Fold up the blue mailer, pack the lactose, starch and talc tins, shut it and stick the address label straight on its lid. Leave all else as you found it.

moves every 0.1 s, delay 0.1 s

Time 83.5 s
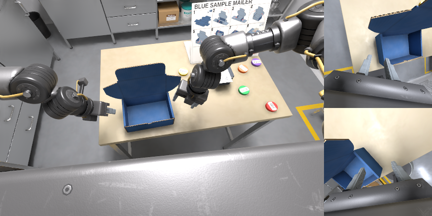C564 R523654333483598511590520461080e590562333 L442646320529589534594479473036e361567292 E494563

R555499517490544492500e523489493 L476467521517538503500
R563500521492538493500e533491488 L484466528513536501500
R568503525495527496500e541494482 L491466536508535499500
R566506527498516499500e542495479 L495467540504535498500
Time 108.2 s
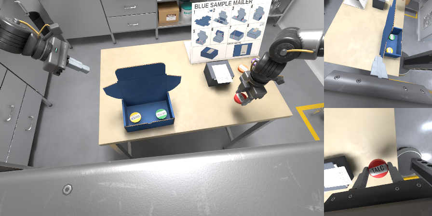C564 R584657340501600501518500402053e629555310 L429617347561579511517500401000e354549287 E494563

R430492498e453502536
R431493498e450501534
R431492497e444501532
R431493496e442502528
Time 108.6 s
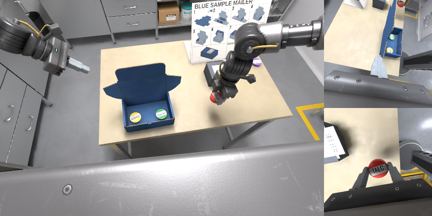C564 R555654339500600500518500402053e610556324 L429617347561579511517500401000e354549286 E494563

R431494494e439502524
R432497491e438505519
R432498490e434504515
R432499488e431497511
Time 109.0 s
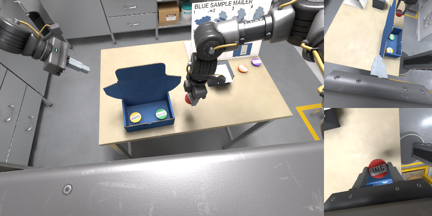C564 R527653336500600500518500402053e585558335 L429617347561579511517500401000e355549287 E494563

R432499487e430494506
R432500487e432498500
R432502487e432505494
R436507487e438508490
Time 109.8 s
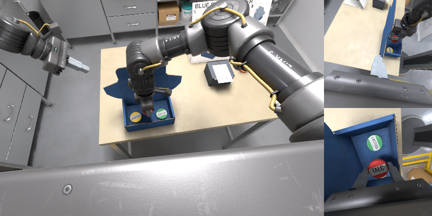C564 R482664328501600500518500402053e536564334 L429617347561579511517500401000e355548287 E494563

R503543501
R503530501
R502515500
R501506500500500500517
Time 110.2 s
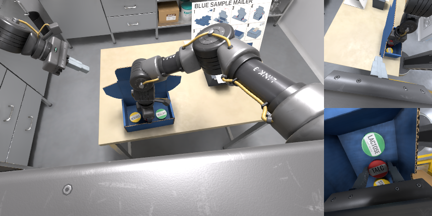C564 R482679328500600500518500402053e533576329 L429616347561579511517500401000e354548286 E494563

hold
hold
R501500500
hold
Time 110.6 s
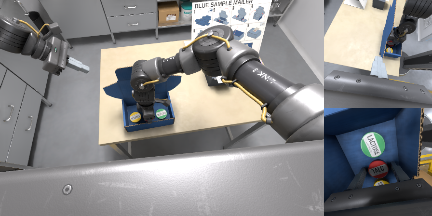C564 R482680328500600500518500402070e533578329 L429617347561579511517500401000e354548287 E494563

hold
R500475500
R501451500
R504439501500498500500
R512443501500495500500 L504500500
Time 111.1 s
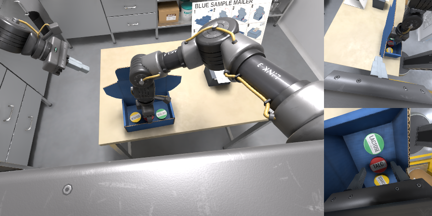C564 R482671328500600500518500402070e535572331 L429617347561579511517500401000e355548286 E494563

R533458505500488500500 L518499503
R554475509499480500500 L535499507
R568486512499475500500e564479510 L545498510499499500500
R571491513500472501470e567479505 L548499510
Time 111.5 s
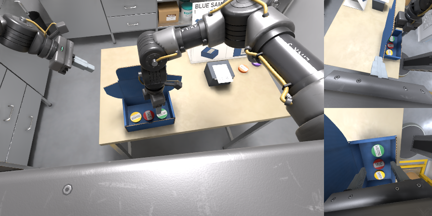C564 R495653331500600501533501406070e550559337 L436616348561578511517500401000e359549291 E494563

R564489512502465505500e571480499 L546499508500499501500
R554486511504457508500e578484492 L544499506
R542483510505453512500 L543498506
R533483510506452513500 L544499507
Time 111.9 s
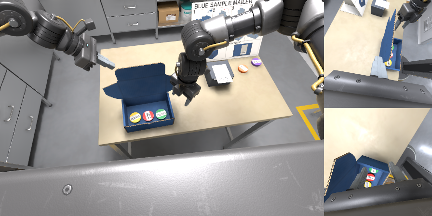C564 R520649335493600502574507433055e578551336 L455617351560579511518500402000e368550301 E494563

R525483511508452514500 L545500508
R519483512509451514500e550490479 L545500508
R512483514512451513500 L544500508
R506483514515451513500 L543500508
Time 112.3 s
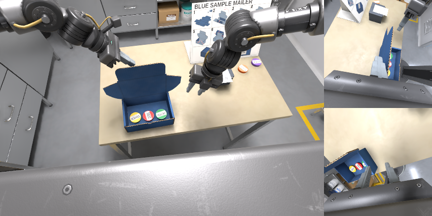C564 R531642339473596500596527496040e604548328 L473617355560579511518500402000e381552311 E494563

R500483515517452513500 L543500507
R496484516518454512500 L541499506
R492485517520455512500e505493497 L527500504
R490486516520458512500
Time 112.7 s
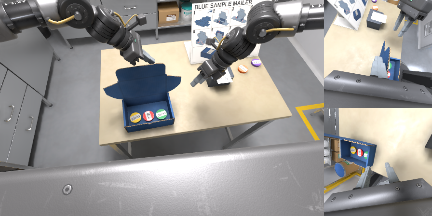C564 R532635346456590497569535563040e613546323 L491617358560579511518500402000e396553319 E494563

R492490510513473508500
R495496503505489503500
L499499499
hold
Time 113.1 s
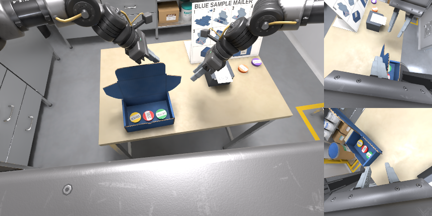C564 R530630350448585494534527590040e613543323 L494616358560579511518500402000e398552320 E494563

R502500500
hold
hold
hold
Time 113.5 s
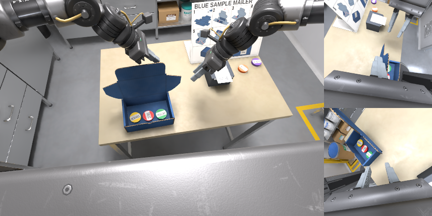C564 R530631350448585494534527590040e613543323 L494616358560579511518500402000e398552320 E494563

L499500499
hold
hold
hold
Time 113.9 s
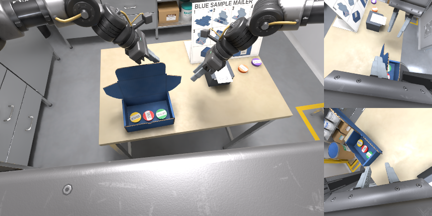C564 R530631350448585494534527590040e613543323 L494616358560579511518500402000e398552320 E494563

hold
R494494507509483505500
R488489513517466510500
R480492516518462511500
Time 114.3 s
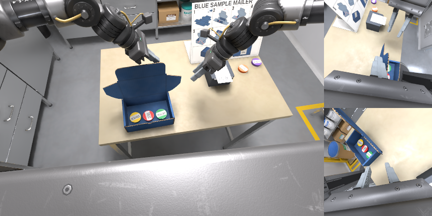C564 R529630351446584494525523594040e613543323 L494616358560579511518500402000e398553320 E494563

R475498515515468509500
R481500509509482505500
R492500503503494502500
hold
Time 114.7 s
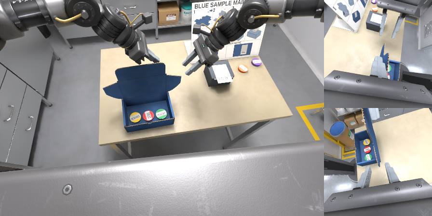C564 R521628357441579485481504598040e605543327 L494616358560579511518500402000e398552320 E494563

hold
hold
R500500500500500500500
hold
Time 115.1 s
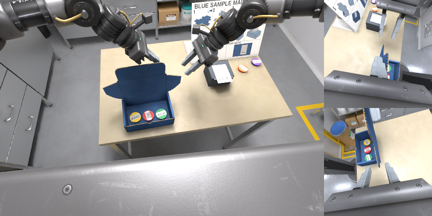C564 R520628357440579485480503598040e604543328 L494616358560579511518500402000e398553320 E494563

hold
L499500500
hold
hold
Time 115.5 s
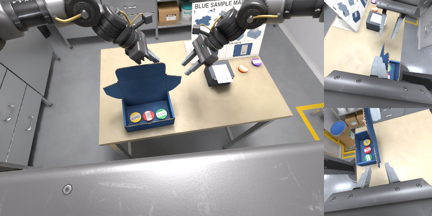C564 R521628357440579485480503598040e605543328 L494616358560579511518500402000e398553320 E494563

hold
hold
R492510498500501500500 L501500495
R485520496500502500500 L502500491500499500500
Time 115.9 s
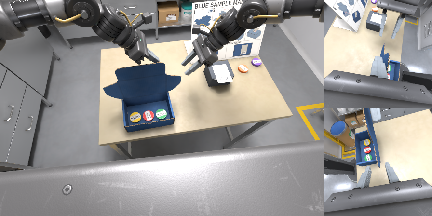C564 R521628357440579485480503598040e605543328 L493616358560579511518500402000e398553320 E494563

R482525494499503500500 L502500493
R483522496499503500468
R489514497
hold
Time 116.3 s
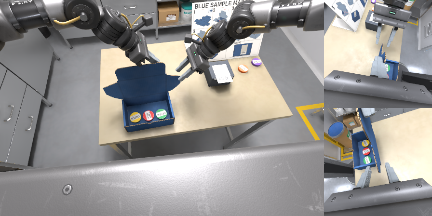C564 R514637355440579487484504599040e600550330 L494616356560579512519500402000e397553320 E494563

hold
hold
R500500500
L500500498
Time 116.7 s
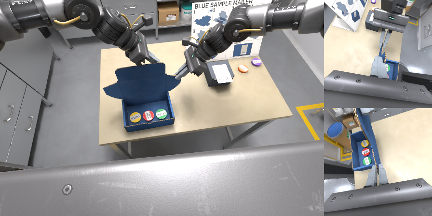C564 R513638355440579487484504599007e599551330 L494616356560579512519500402000e397553320 E494563

L502499488
L504499476
L506503469
L506509470
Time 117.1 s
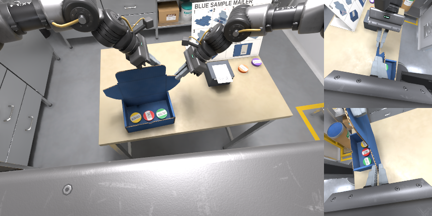C564 R513638355440579487484505599007e599551330 L495616351560579512519500402000e396553319 E494563

R500499500501501500497 L505517474
R500499501501501500497e500496501 L504524479
R501498502500501500497 L502531485
L500535491
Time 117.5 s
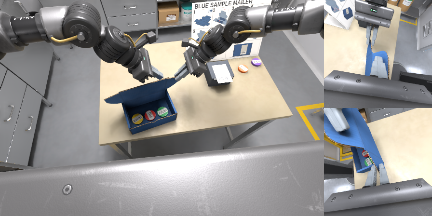C564 R513639354440579488484503599009e599551331 L497621341561578513520501402000e395558319 E494563

L497535501
L496532507
L496522507
L498511500
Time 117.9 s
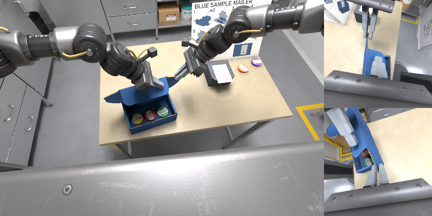C564 R513639355440579487484504599008e599551331 L498633340561578512519500402000e396567317 E494563

L501496487e497495500
L499486473e492490499
L483482469e478487493
L463483473e462486484
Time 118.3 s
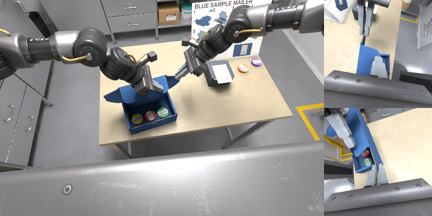C564 R513639355440579487485504599006e599550330 L497633335561579512519500402000e395567316 E494563

L458488482
L475495492
L492499499
hold
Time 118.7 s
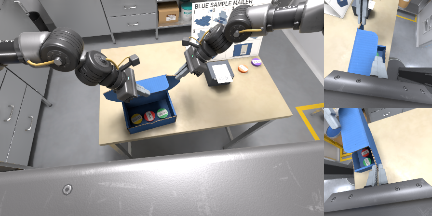C564 R513638355440579488485504599005e600550331 L484628328560579512519500402000e382562311 E494563

L502500501
hold
hold
hold
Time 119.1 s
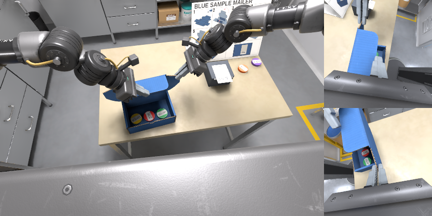C564 R513638355440579487485504599006e599550330 L484628328560579512519500402000e381562311 E494563

R498500500 L481498497
R498500499 L462496494
R498500499 L447493490
R498499499500499500500 L439492488500500499540
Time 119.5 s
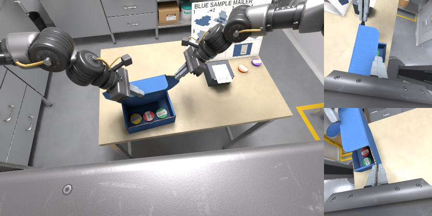C564 R512638355440579487485504599005e598550330 L477627327560579512519500402000e374561306 E494563

R498499499 L436493492
L437496501499500500500e461487455
L442500516498501500500e474487467
L450504530497501500500
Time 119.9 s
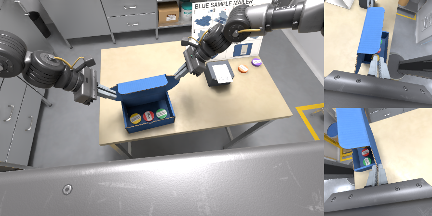C564 R513638355440579487484504599005e599550331 L452624324561578512519500402013e356557288 E494563

L463509539497501500500
L478513539498501500500
L490510526
hold
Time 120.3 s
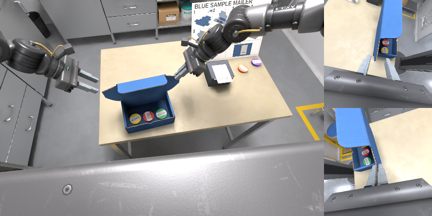C564 R513638355440579487484504599005e599550331 L435627338562578508518496402040e354556286 E494563

hold
L501500498
hold
hold
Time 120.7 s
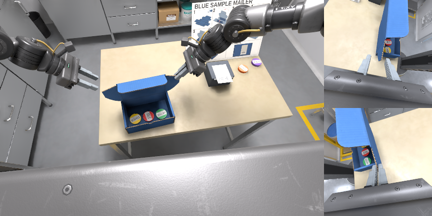C564 R512638355440579487484504599005e599550331 L434628341561579508517496402040e355556287 E494563

hold
L501500500
hold
hold
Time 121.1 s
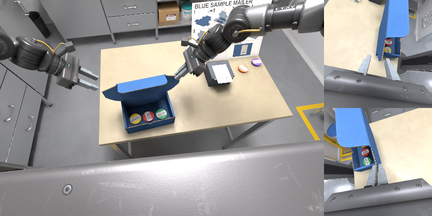C564 R512638354440579487484504599005e599550330 L435628340561579508518496402040e355556287 E494563

hold
hold
L508510497501498500500
L515519494503496501500
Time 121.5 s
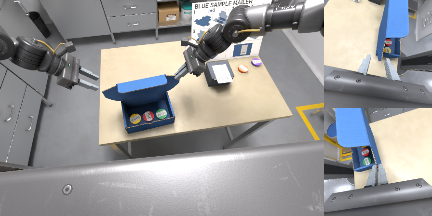C564 R512638355440579487484504599005e599550331 L435629341561579508518497402040e355556287 E494563

L519524492505495501500
L518521493505495501468
L512514495
hold
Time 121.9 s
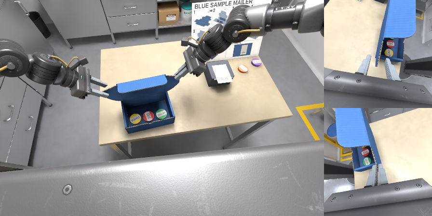C564 R512638355440579487484504599005e599550331 L442638338559579517524502403039e356563287 E494563

hold
hold
hold
R500500499500502499500 L500500499500498500500
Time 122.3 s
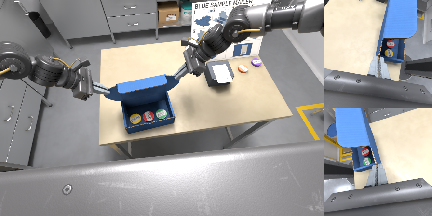C564 R512638355440579487484504599005e599550331 L443638337559579517525502403006e357564287 E494563

R499500495500512497500 L503500496498488501500
R498500490500522496500 L505500493496477503500
R497500487500528495500 L507500490495471504500
R497499487500529494507 L508499489495470503507e507498510
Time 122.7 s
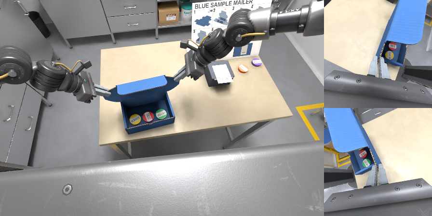C564 R512639352442582499505505600006e602551329 L444639336552581526545500411006e356565286 E494563

R495499487497529495500 L508499490494470502500e512496517
R494500487493528496500 L508500491492470501500e517496523
R493501487488526499500 L510501492489472497500
R492501487483523501500 L512500492486475493500
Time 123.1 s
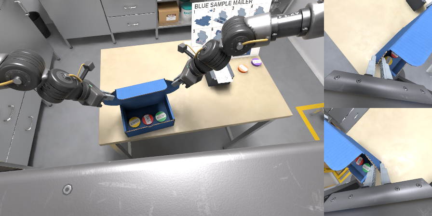C564 R510638347451586515544509589014e601551330 L447638331537585537578493437014e361564292 E494563

R491501486480521504500 L514501492484477489500
R491502487480520506500e500507500 L514501492484478486500
R491503486480519510500e510514495 L515503491485479482500
R491505487481518514500e518522490 L515505492488480479497
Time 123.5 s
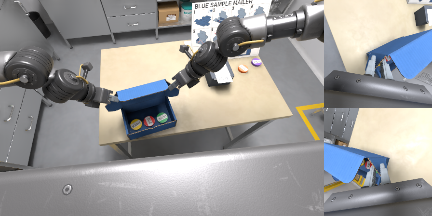C564 R507639342449586508567534566014e599553331 L452638328540586531590469470016e364564296 E494563

R492507487483517517500 L516507492491482476500
R493510487487515519497 L515510492496483476500
R496516485499511518500 L513516489506487481500
R500523484512507515500 L512522486516492489500
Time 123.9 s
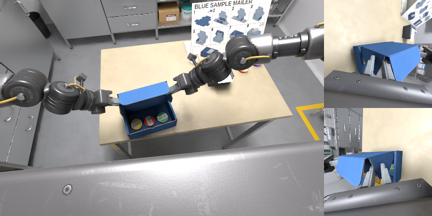C563 R504640336431572505567561542018e608564326 L458640325557573537580440495021e358574286 E494563

R503526485521503512500 L510527486522497498500
R504526487524501509500 L508528487525499503500
R503525489527500509500 L505529489528500505500
R502526489529499509500 L502531488530501506500e522556446
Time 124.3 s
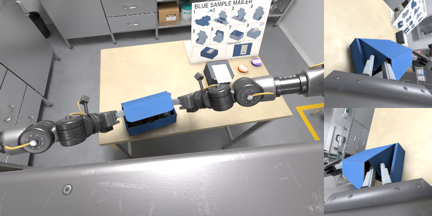C564 R504650330422557527560556556017e617583312 L461648318556557560580443480023e357596266 E494563

R502521491524500507510 L500525490525501505509e521540461
R502511496513500503506 L500513495514500503500e512518481
R501504500505500501500 Le504505493
L500501502
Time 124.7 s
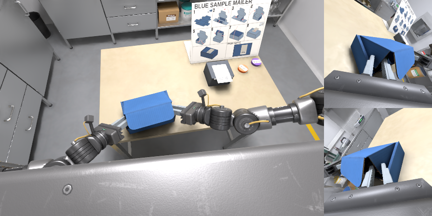C564 R505656327419542540557544570027e619599300 L461656316552542574583456466022e364612250 E494563

R504499498 L497499496
R513493493 L491493487
R523488488 L485488478
R530484485500499500500e527479487 L481484473499500500500
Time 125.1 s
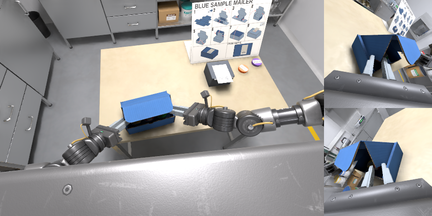C564 R509655325419542540557544570022e621598297 L459655312553542574583456466022e363611247 E494563

R529478488502492498540 L478487480491500501500
R524470495506481493540 L476493495479499502500
R519466501508472490540 L476497508472499504500
R514468505508470488540 L478500514472498504500
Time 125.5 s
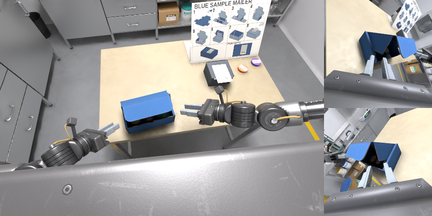C563 R520644321415545529546536581040e632585296 L450650307551556565584452475022e353600246 E494563

R511470505508471488540 L479502515473498505500
R505470504509469488530 L480503515472498505500e501451561
R498469505509467487500e480454536 L477503517470497506500
R485474507509469487500 L476505523467497507540
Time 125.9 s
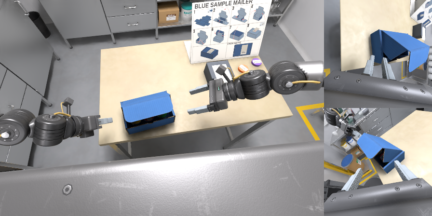C564 R523632322418557499512520597092e634565302 L442651312547579540587451496022e349580265 E494563

R468486508507476490500 L476508530465497507540
R455496506504482493500 L482510541468497506540
R450503505503488495500 L491513553475498505540
R450506504502493496500 L502517560484499504527
